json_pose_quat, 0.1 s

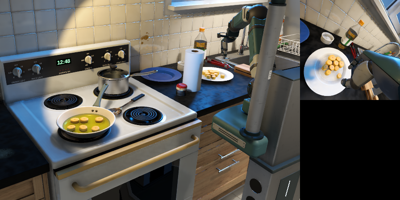R 634 -340 171, -1 0 -100, 85 -53 -1, 23, tips 15 21 124, 15 73 125, 6 43 74. Base. Camera -722 1067 725, 76 -49 -42, -53 -85 4
{"arm": {"position": [0.634, -0.340, 0.171], "rotation": [0.004, -0.874, -0.486, 0.003], "gripper": 0.023, "thumb": [0.015, 0.021, 0.124], "index": [0.015, 0.073, 0.125], "middle": [0.006, 0.043, 0.074]}, "base": [0.000, 0.000, 0.000]}

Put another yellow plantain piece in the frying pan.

{"arm": {"position": [0.646, -0.370, 0.134], "rotation": [-0.001, -0.880, -0.474, 0.000], "middle": [0.006, 0.043, 0.075]}}
